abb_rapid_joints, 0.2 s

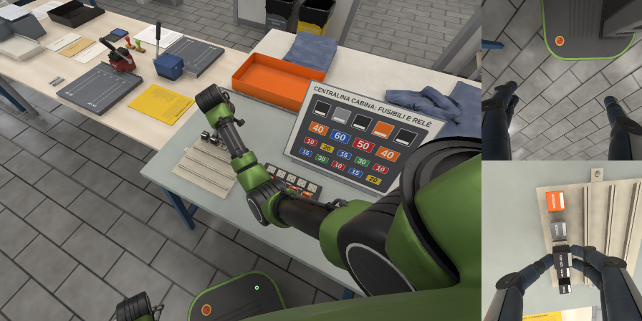R joints -10 29 85 -30 -93 -128, 655 -167 884, -4 5 -100, -65 76 7, 22, tips 0 -18 144, 12 21 146, -12 20 146. L joints 10 -38 110 -12 -108 -16, 130 254 630, 4 2 -100, -99 11 -4, 126, tips 0 75 145, 12 -74 147, -12 -74 147. Torso joints 572. Base. Head -21 56. Camera 99 -24 1566, 52 -20 -83, -35 -94 0
T_ROB_R: MoveAbsJ [-10.0,29.4,84.9,-30.4,-93.1,-128.0], vmax, fine, tool0;
T_ROB_R: g_MoveTo 21.5;
T_ROB_R: Set_thumb [0.0,-18.1,144.0];
T_ROB_R: Set_index [11.5,20.5,146.2];
T_ROB_R: Set_middle [-11.5,20.5,146.4];
T_ROB_L: MoveAbsJ [10.1,-38.3,110.5,-11.9,-108.3,-16.0], vmax, fine, tool0;
T_ROB_L: g_MoveTo 126.1;
T_ROB_L: Set_thumb [0.0,75.2,145.4];
T_ROB_L: Set_index [11.5,-74.1,146.5];
T_ROB_L: Set_middle [-11.5,-74.1,146.5];
Set_torso [572.2];
Set_base [0.0,0.0,0.0];
Set_head [-20.7,56.2];

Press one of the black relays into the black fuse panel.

T_ROB_R: MoveAbsJ [-7.1,23.8,96.9,-29.4,-97.9,-133.7], vmax, fine, tool0;
T_ROB_R: g_MoveTo 7.0;
T_ROB_R: Set_thumb [0.0,7.7,130.5];
T_ROB_R: Set_index [11.5,-1.8,137.4];
T_ROB_R: Set_middle [-11.5,-2.5,137.4];
T_ROB_L: MoveAbsJ [10.0,-38.3,110.5,-11.8,-108.3,-16.0], vmax, fine, tool0;
Set_base [0.0,-0.1,0.0];
Set_head [-20.7,56.3];
